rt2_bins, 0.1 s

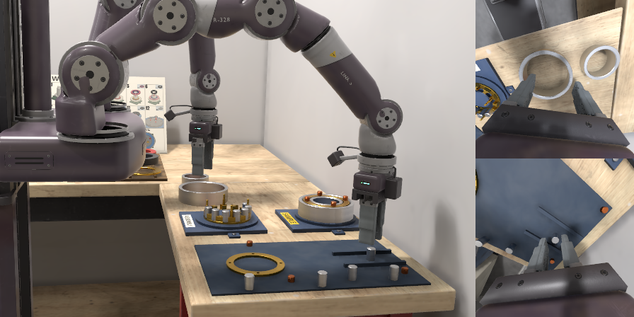R 561 -243 54, 0 0 -100, 71 71 0, 28. L 309 236 80, 0 0 -100, 41 91 0, 73. Base. Camera 108 -1194 390, 20 96 -19, 98 -19 4

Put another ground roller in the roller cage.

0 128 128 128 128 128 128 180 128 128 128 128 128 128 56 128 128 128
